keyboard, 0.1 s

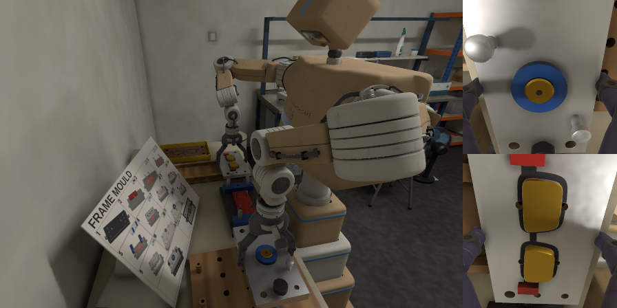R 1 566 990, 0 100 0, 98 0 22, 112, tips 0 -64 146, 0 65 146. L 85 511 422, 0 100 0, -98 0 -21, 113, tips 0 64 147, 0 -65 147. Base. Camera 605, 0 47 88, 100 0 0

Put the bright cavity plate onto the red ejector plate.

R> r6 w1 x14 L> x15
